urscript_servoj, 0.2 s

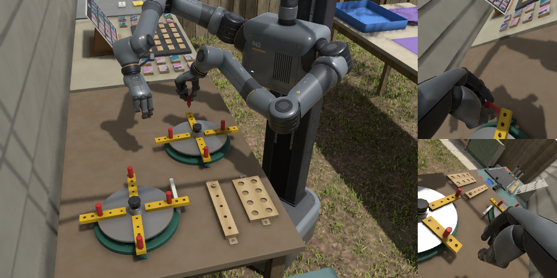R joints 97 92 -96 113 128 -48 -38, 540 -241 170, 0 0 -100, 42 91 0, 15, tips 16 31 124, 25 63 125, 6 62 125, -13 41 67. L joints 71 13 -70 117 54 -71 35, 313 -246 130, -1 2 -100, -18 98 2, 6, tips 17 -34 123, 25 -59 124, 6 -55 124, -13 -42 57. Torso joints 566. Base. Camera 1271 655 871, -62 -52 -58, -64 77 0
servoj([1.6874, 1.6112, -1.6668, 1.9770, 2.2335, -0.8396, -0.6718]) # right
rq_move(215) # right
set_thumb([0.016, 0.031, 0.124]) # right
set_index([0.025, 0.063, 0.125]) # right
set_middle([0.006, 0.062, 0.125]) # right
set_ring([-0.013, 0.041, 0.067]) # right
servoj([1.2377, 0.2267, -1.2258, 2.0410, 0.9390, -1.2380, 0.6094]) # left
rq_move(238) # left
set_thumb([0.017, -0.034, 0.123]) # left
set_index([0.025, -0.059, 0.124]) # left
set_middle([0.006, -0.055, 0.124]) # left
set_ring([-0.013, -0.042, 0.057]) # left
set_torso([0.566])
set_base([0.000, 0.000, 0.0000])

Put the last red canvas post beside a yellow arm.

servoj([1.6870, 1.6119, -1.6667, 1.9774, 2.2346, -0.8390, -0.6728]) # right
servoj([1.2095, 0.2242, -1.2639, 2.0315, 0.8949, -1.2064, 0.6127]) # left
rq_move(255) # left
set_thumb([0.019, -0.048, 0.119]) # left
set_index([0.024, -0.051, 0.121]) # left
set_middle([0.006, -0.047, 0.120]) # left
set_ring([-0.013, -0.041, 0.058]) # left
set_base([0.000, 0.000, 0.0006])
